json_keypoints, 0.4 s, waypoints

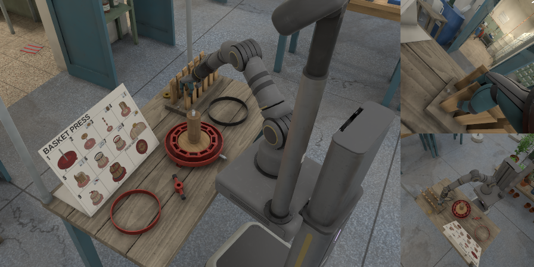R 605 -116 107, 0 0 -100, 98 21 0, 11, tips 13 27 105, 18 51 106, 4 51 105. Base. Camera -308 763 1108, 49 -52 -70, -73 -69 0
{"arm": {"points": [604.8, -116.2, 227.1, 589.8, -119.3, 107.0, 620.0, -112.9, 107.1], "thumb": [12.8, 27.3, 105.0], "index": [17.9, 50.8, 105.7], "middle": [3.6, 50.8, 105.4]}, "base": [0.0, 0.0, 0.000]}

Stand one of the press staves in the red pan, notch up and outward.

{"arm": {"points": [604.9, -116.0, 239.0, 595.2, -118.0, 119.0, 614.8, -113.8, 119.0], "thumb": [12.8, 32.7, 103.2], "index": [17.9, 47.4, 105.2], "middle": [3.6, 49.6, 104.7]}}
